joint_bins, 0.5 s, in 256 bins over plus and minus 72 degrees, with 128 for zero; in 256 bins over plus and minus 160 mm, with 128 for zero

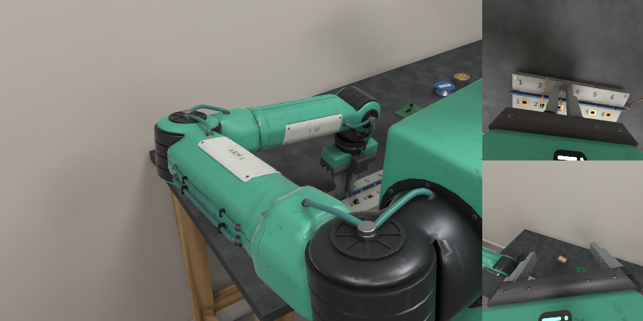R joints 31 69 29 134 -98 95 14, 440 -419 1337, 87 17 -47, 29 -93 21, 110. L joints 80 -2 -101 89 -104 79 87, 476 -153 883, 6 -1 -100, -13 -99 0, 15. Torso joints 675. Camera -109 493 1601, 67 -44 -59, -58 -81 -6

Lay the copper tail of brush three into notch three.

128 128 128 128 128 128 128 255 130 129 130 131 130 130 129 35 128
